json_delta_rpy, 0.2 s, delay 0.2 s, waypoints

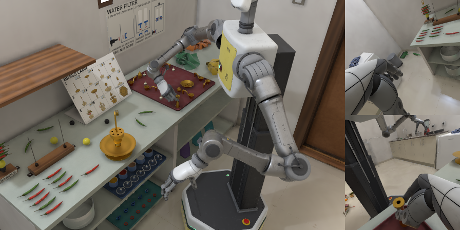R 283 -347 67, -70 12 -71, 16 99 0, 2, tips 16 37 134, 17 64 135, 7 47 76, -11 44 68. L 422 499 224, 0 0 -100, -99 -17 0, 104, tips 9 10 133, 25 -112 135, 7 -113 135, -11 -113 131. Base. Camera 601 1301 1189, -14 -79 -60, -99 16 2

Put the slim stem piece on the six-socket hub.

{"right": {"position": {"x": 13.0, "y": 18.2, "z": 60.0}, "rotation": {"roll": -0.5, "pitch": 0.1, "yaw": 0.0}, "grip": 0.00, "thumb": {"thumb_x": 4.7, "thumb_y": 37.9, "thumb_z": -19.5}, "index": {"index_x": 8.6, "index_y": -40.2, "index_z": -24.0}, "middle": {"middle_x": 0.1, "middle_y": 0.1, "middle_z": -4.6}, "ring": {"ring_x": 0.0, "ring_y": 1.0, "ring_z": -5.1}}, "left": {"position": {"x": 0.5, "y": 0.5, "z": -0.4}, "rotation": {"roll": 0.0, "pitch": -0.1, "yaw": -0.1}}, "base": {"forward": 0.1, "left": 0.0, "turn_left": 0.0}}
